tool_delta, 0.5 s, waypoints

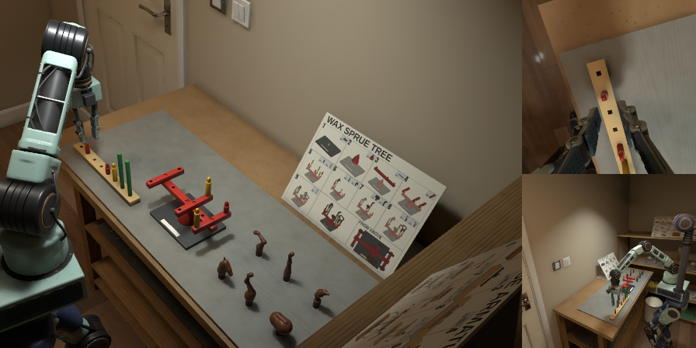R -452 1053 1432, 1 100 0, 75 -1 66, 30. Base. Camera 1164, 5 63 77, 100 -8 0

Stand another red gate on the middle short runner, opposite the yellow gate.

R515495504499501500500 B500500500
